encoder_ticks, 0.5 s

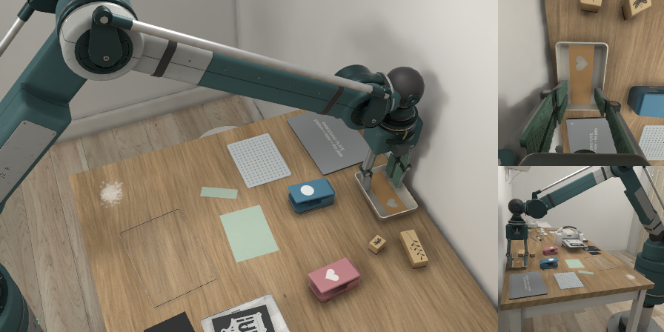R joints 3 46 121 3 90 89, 1023 -30 796, 0 6 -100, -100 3 0, 62. Torso joints 20. Camera 405 -849 1952, 22 63 -75, 93 -36 -3
2079,2570,3426,2086,3072,3063,62,20

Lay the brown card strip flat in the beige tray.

2059,2507,3375,2037,3070,3083,62,20
